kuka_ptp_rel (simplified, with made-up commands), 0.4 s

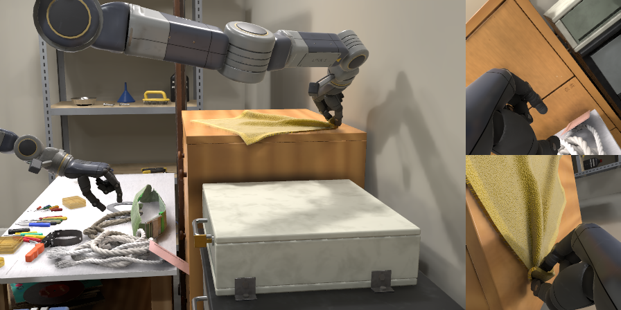R joints 34 81 -68 21 112 -62 -108, 745 -358 1074, 53 -10 -84, 31 95 8, 0, tips 16 39 123, 17 56 124, 7 45 63, -11 43 56, -22 42 51. L joints 97 45 -143 106 46 -8 -20, 360 66 872, 30 -32 -90, -60 67 -44, 18, tips 15 -24 124, 15 -70 125, 6 -43 74, -9 -40 66, -22 -39 60. Torso joints 675. Camera -420 -944 1236, 77 61 -19, 62 -79 0

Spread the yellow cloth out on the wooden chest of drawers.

R: PTP_REL {A1 0.04, A2 -0.01, A3 0.37, A4 -0.89, A5 0.08, A6 -0.48, A7 -0.92}
R: SET_thumb({thumb_x -1.9, thumb_y -20.4, thumb_z 6.2})
R: SET_index({index_x -3.0, index_y 18.8, index_z 5.6})
R: SET_middle({middle_x -1.0, middle_y -0.6, middle_z 6.7})
R: SET_ring({ring_x 1.2, ring_y -2.9, ring_z 7.1})
R: SET_little({little_x 0.3, little_y -1.8, little_z 4.7})
